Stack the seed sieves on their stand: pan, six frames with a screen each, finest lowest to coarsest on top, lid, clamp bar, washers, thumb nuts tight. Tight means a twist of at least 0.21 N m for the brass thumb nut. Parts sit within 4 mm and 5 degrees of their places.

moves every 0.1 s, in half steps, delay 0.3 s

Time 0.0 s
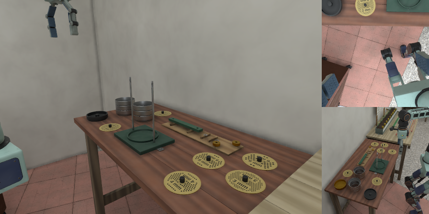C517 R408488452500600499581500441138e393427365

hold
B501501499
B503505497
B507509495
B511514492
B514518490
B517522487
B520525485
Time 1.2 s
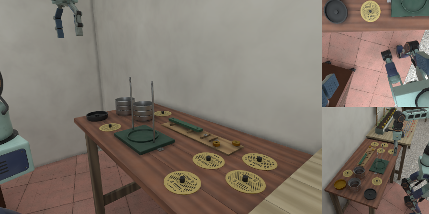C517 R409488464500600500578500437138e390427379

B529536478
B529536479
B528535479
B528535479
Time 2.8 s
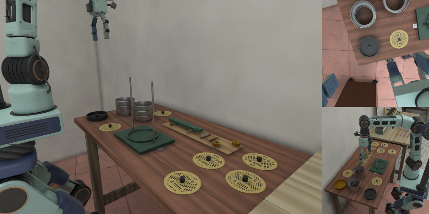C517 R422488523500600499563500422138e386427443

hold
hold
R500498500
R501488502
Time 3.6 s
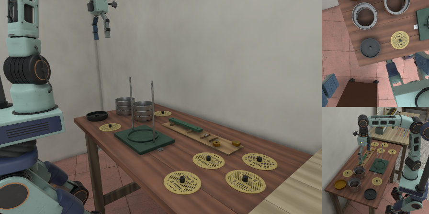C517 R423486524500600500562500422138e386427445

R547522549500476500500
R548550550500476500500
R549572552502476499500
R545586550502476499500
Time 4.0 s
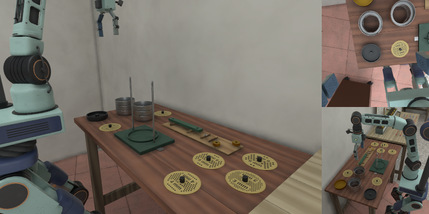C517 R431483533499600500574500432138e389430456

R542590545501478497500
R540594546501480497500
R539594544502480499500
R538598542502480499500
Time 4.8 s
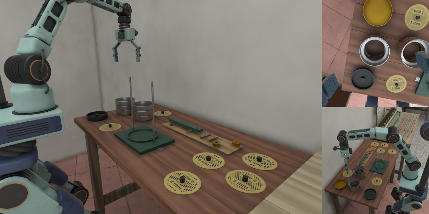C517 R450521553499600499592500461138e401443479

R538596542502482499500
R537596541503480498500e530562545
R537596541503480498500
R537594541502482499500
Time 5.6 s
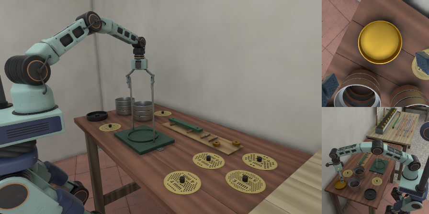C517 R466564571499600499599501490138e417470500

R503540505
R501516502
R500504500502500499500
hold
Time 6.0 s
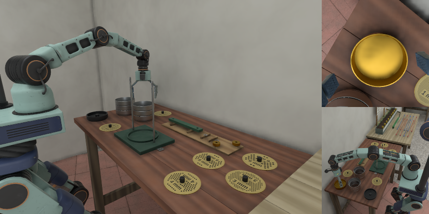C517 R470580575499600499600501496138e422486505

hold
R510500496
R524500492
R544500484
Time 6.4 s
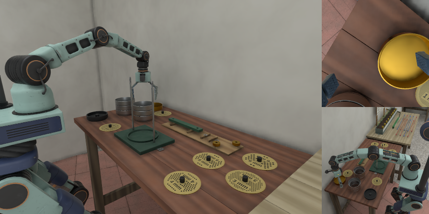C517 R470581575500600500600500496138e422486505

R556502480
R551508480
R541516486
R524534492
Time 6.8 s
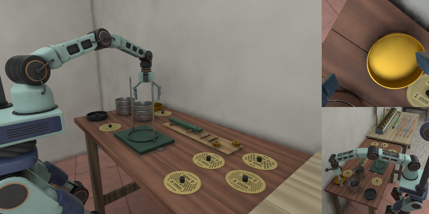C517 R477581573500600500600500496138e425488505

R510544496
R503538501
R500524500
R500512500
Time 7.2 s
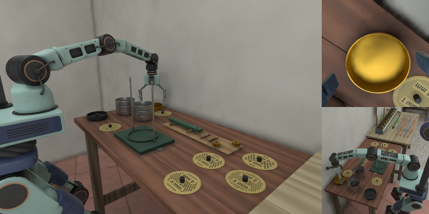C517 R484587570499600500600501496138e431495503

hold
hold
hold
R500498500500500500460
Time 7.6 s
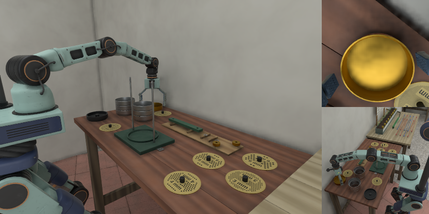C517 R484591570500600500600500496138e432498504

R500500500500500500460
R500500500500500500460
R500500500500500500460
R500500500500500500460
R500500500500500500490
R500494500500500500490
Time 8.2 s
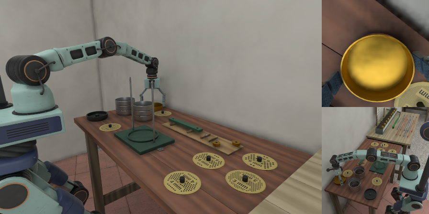C517 R484591570500600500600500496121e432497504

R500484500500500500490
R499464498
R499440491
R497426473
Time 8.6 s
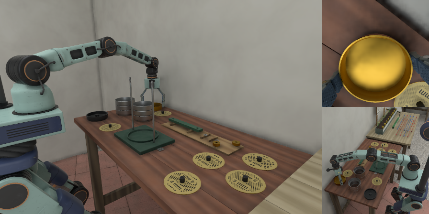C517 R484591570500600500600500496118e432497504

R496420448
R496422429
R496424422e474402455
R494426419
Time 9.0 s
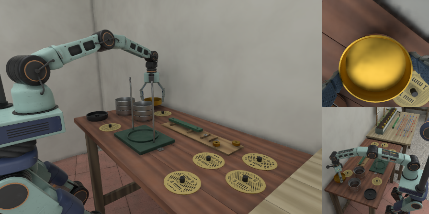C517 R484579568500600500600500496118e430487501

R494426419
R496426418
R496428418
R496428418
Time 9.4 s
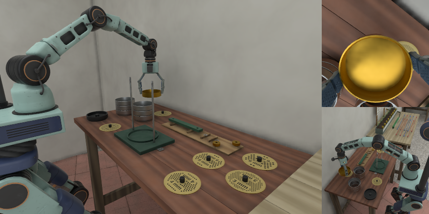C517 R483563551500600501600500496118e425464491

R494426419
R496426418
R496428418
R495432416
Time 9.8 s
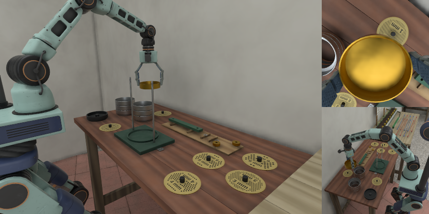C517 R482547533500600501600500496118e419449478

R496436411
R496444406
R495452404
R494458400
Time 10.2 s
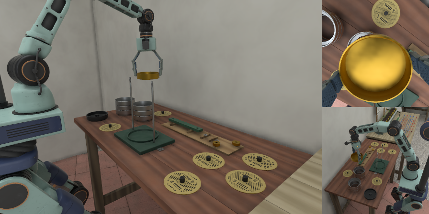C517 R481531515500600501600500496118e412438464

R494468395
R494478395
R493484394
R493492394
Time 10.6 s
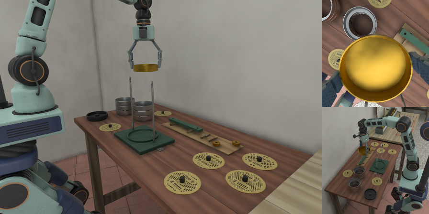C517 R481520494500600501600500496118e405432451

R494500400
R496512411
R497528431
R498548452
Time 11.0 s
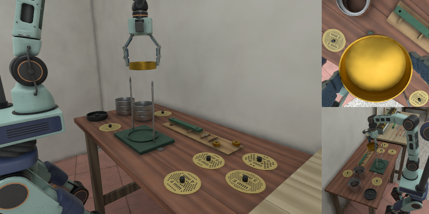C517 R479516471500600501600500496118e398428441

R499568472
R500584488
R501596497
R500604500
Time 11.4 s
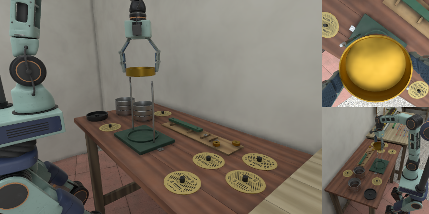C517 R479523454500600501600500496118e396427437

R500606500
R500606500
R501606502e558526537
R501600502
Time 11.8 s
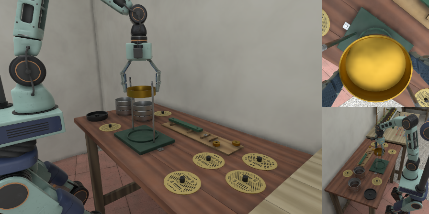C517 R479544453499600500600501496118e404430441

R501592502
R500574500
R501546502
R500524500
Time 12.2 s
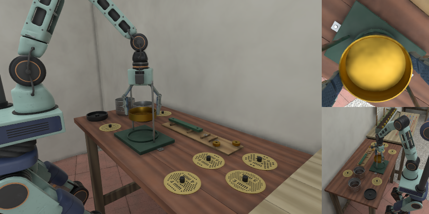C517 R479568453499600500600501496118e417435449

R498508501
hold
R500498500
hold
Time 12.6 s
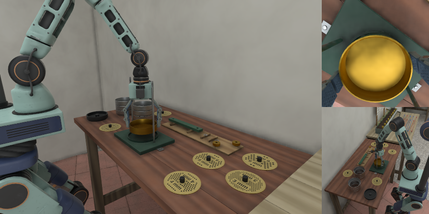C517 R479580453500600500600500496118e425440451

R499504498
R496512498
R495520496
R498526497
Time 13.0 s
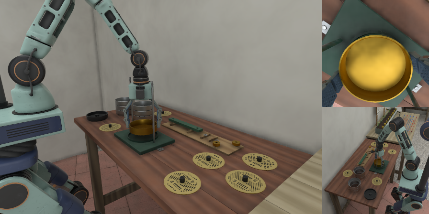C517 R479580453500600500600500496118e425440451

R499526498
R500518500
R500510500
hold
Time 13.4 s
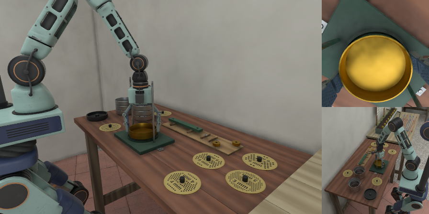C517 R478585452500600500600500496118e428442452

hold
R500504500500500500519
hold
hold
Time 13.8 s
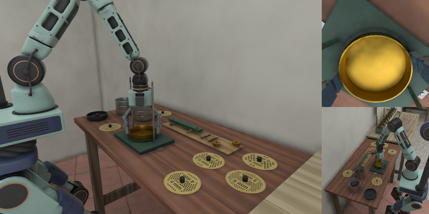C517 R478587452500600500600500496118e430443452

hold
hold
R500498500
R500492500
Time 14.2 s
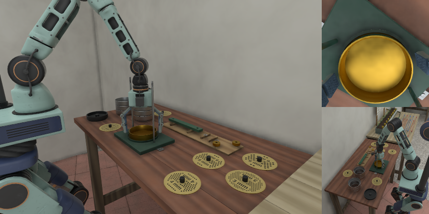C517 R478587452500600500600500496138e430443452

R500480500
R499458498
R499432498
R498414501
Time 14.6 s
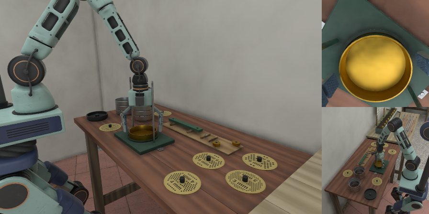C517 R478586452500600500600500496138e429443452

R498404501
R497406507
R496414512
R491426524
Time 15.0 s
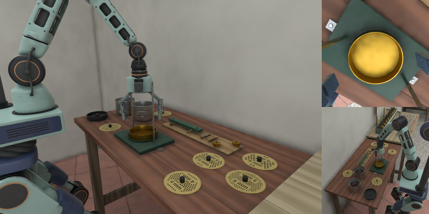C517 R478570452500600500600500496138e419436449

R486438535
R483452548
R480464559
R476476571
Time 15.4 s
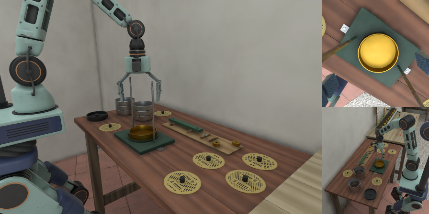C517 R477552456500600500600500496138e407431444

R471486582
R468496593
R466502597
R465504602
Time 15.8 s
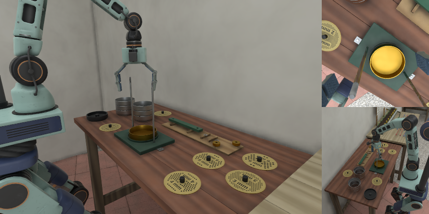C517 R472544470500600500600500496137e401429443

R463506603
R463510603e501510544
R465514599
R466516601
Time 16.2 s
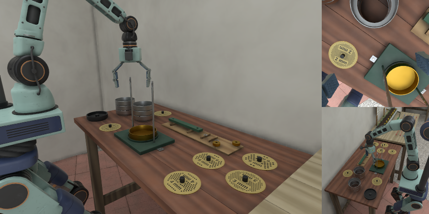C517 R463545492500600499600500496138e400430448

R465518602
R464520600
R465524599
R466526597
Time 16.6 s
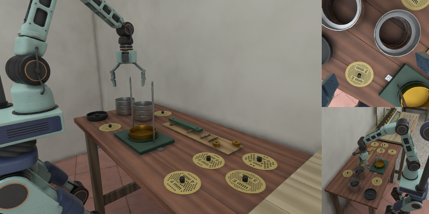C517 R455548514500600499600500496137e401433459

R467528594
R471536579
R479548558
R490548532
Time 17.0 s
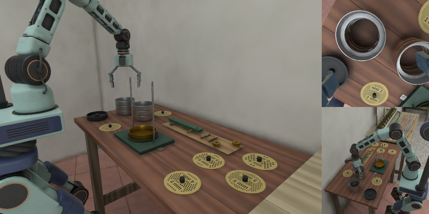C517 R447553536500600499600500496138e403439472

R498540515
R499524503
hold
hold
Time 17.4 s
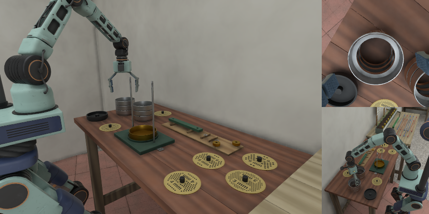C517 R443563547500600499600500496138e404446482

R502500499
hold
hold
R500510500
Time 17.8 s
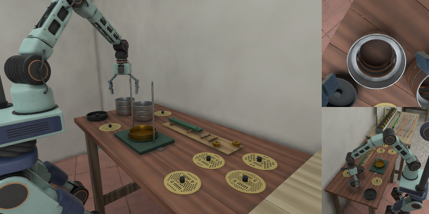C517 R443565547500600500600500496137e405447483

R501522497
R502536496
R501544497
R500538500
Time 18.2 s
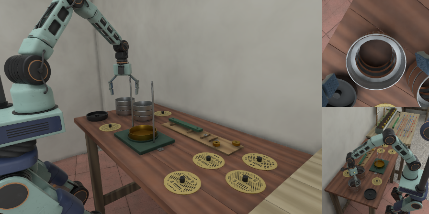C517 R443567546500600500600500496137e405447484

R500522500
R500510500e497504507
Re495502503
hold
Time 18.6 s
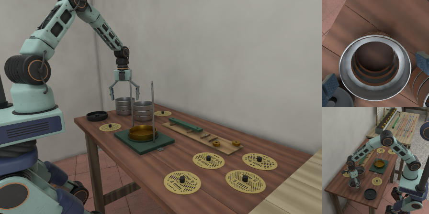C517 R443575546500600500600500496138e407450487

hold
hold
hold
R500500500500500500460
R500500500500500500460
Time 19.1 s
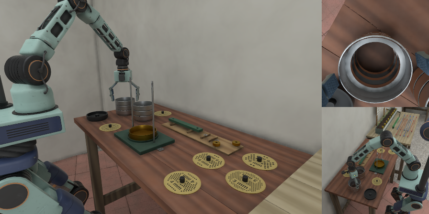C517 R443576546500600500600500496137e406451487

R500500500500500500460
R500500500500500500460
R500500500500500500460
R500500500500500500490
R500494500500500500490
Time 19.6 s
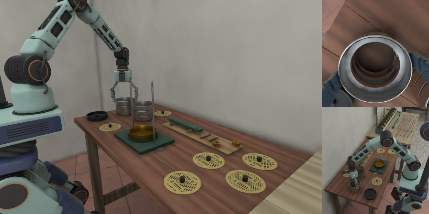C517 R443576546500600500600500496119e406451487

R500484500500500500490
R501466497
R504444491
R509428476
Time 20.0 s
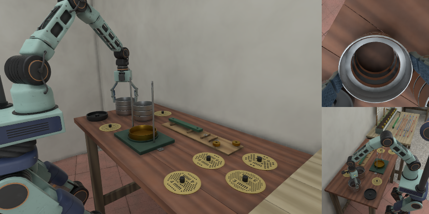C517 R443575546500600500600500496119e406450487

R517424452
R523426434
R526430428
R526430425
